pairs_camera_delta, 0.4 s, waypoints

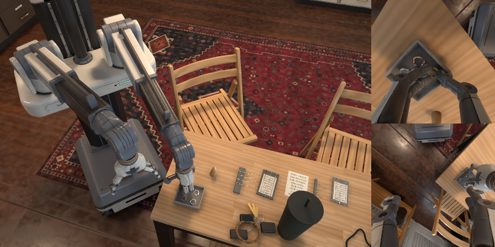R -163 191 944, 1 63 78, 89 -36 28, 126, tips 0 -75 146, 12 74 147, -12 74 147. L -3 260 1170, 2 66 75, -43 -67 60, 6, tips 0 13 146, 12 -11 148, -12 -10 147. Camera 1851, -1 -63 -78

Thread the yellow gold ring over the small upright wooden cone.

R: position x=+0 y=+0 z=+0 rotation rx=-0.1 ry=+0.0 rz=+0.0 | L: position x=+0 y=+1 z=+3 rotation rx=+0.1 ry=+0.0 rz=+0.0 grip=-6 thumb thumb_x=+0 thumb_y=-17 thumb_z=-7 index index_x=+0 index_y=+14 index_z=-6 middle middle_x=+0 middle_y=+14 middle_z=-6
